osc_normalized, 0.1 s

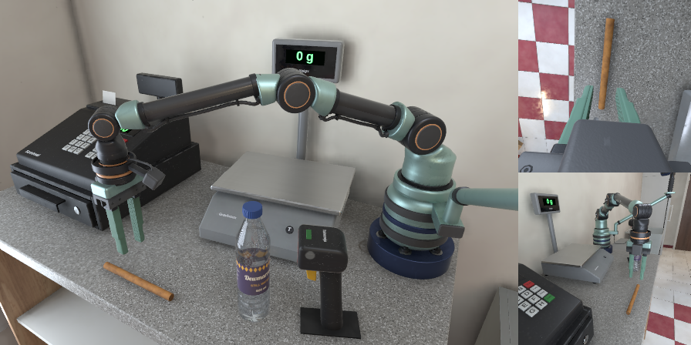R 539 228 111, 0 0 -100, -28 -96 0, 30. Camera 182 692 530, 20 -87 -46, -97 -23 0

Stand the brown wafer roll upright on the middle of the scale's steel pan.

[0.014, -0.007, -0.075, 0.000, 0.000, 0.000, 0.29]
